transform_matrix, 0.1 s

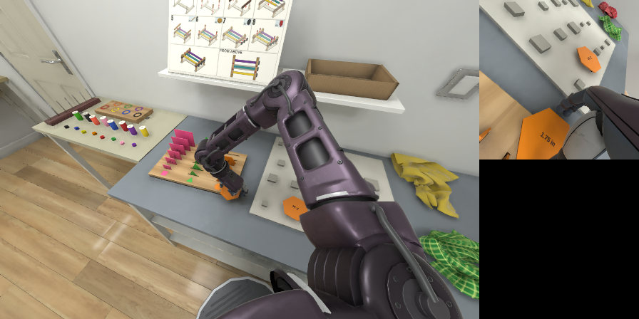R 427 -169 37, 12 12 -99, -69 -71 -17, 73, tips 12 -3 104, 19 82 106, 6 83 105, -8 35 49, -18 34 45. Base. Head -28 47. Camera 122 -39 557, 60 -32 -73, -47 -88 0
matrix: 0.715 -0.689 0.120 0.427 -0.699 -0.705 0.118 -0.169 0.003 -0.168 -0.986 0.037; gripper: 0.073; thumb: 0.012 -0.003 0.104; index: 0.019 0.082 0.106; middle: 0.006 0.083 0.105; ring: -0.008 0.035 0.049; little: -0.018 0.034 0.045
base: 0.000 0.000 0.000
head: -0.489 0.819

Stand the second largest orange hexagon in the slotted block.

matrix: 0.715 -0.674 0.184 0.420 -0.699 -0.690 0.188 -0.177 0.001 -0.263 -0.965 0.042; gripper: 0.068; thumb: 0.012 0.002 0.105; index: 0.019 0.081 0.106; middle: 0.006 0.081 0.105; ring: -0.008 0.034 0.055; little: -0.017 0.032 0.050
head: -0.491 0.819
